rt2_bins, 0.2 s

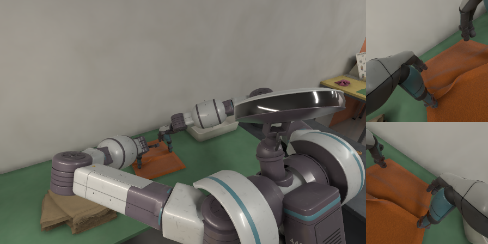R 875 -47 60, 2 0 -100, 100 1 2, 99, tips 21 -1 154, 30 118 155, 6 119 155. L 863 160 44, 17 0 -98, -98 0 -17, 106, tips 21 5 154, 30 -121 156, 6 -122 154. Base. Camera -187 492 962, 72 -45 -53, -51 -86 3

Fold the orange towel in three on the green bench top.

0 133 128 130 128 128 128 68 128 138 129 128 122 129 128 125 128 132 127 131 128 122 128 33 127 127 128 128 132 128 128 129 128 128 128 128
